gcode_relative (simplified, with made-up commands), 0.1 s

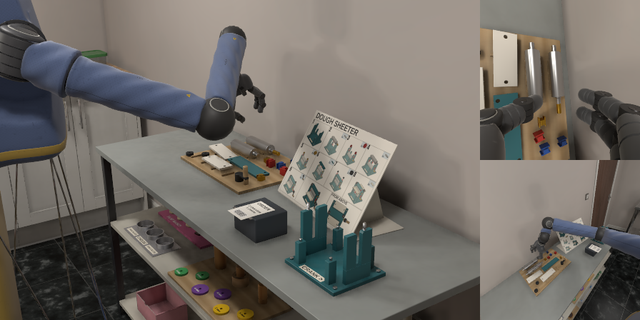R 836 108 197, 42 35 -84, 88 8 47, 52, tips 0 -37 176, 15 37 178, -15 37 178. Base. Camera 194 -2004 812, 26 90 -34, 96 -28 -3

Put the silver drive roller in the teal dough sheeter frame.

G91 G1 X6.5 Y11.1 Z-9.7 A-2.5 B2.5 C0.8 S51.3
